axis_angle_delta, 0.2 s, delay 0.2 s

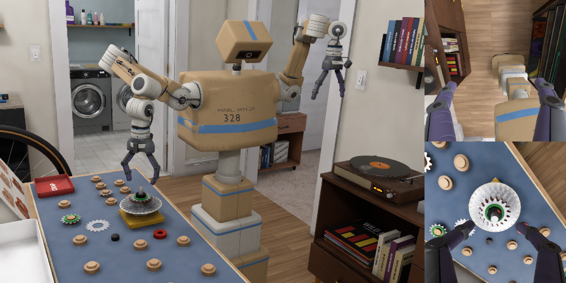R 270 -521 1016, 0 0 -100, 72 69 0, 67, tips 0 -42 146, 0 42 146. L 361 192 1274, 0 0 -100, 0 -100 0, 126, tips 0 75 146, 0 -74 147. Base. Camera 1430 -945 1540, -82 49 -30, 50 87 5

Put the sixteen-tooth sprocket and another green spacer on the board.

right position: 0.1 0.1 -3.7; rotation: 0.99 -0.11 0.12 0.1; gripper: 6.7; thumb: 0.0 0.0 0.0; index: 0.0 0.0 0.0
left position: 0.0 0.0 0.0; rotation: -1.00 0.09 0.03 0.1
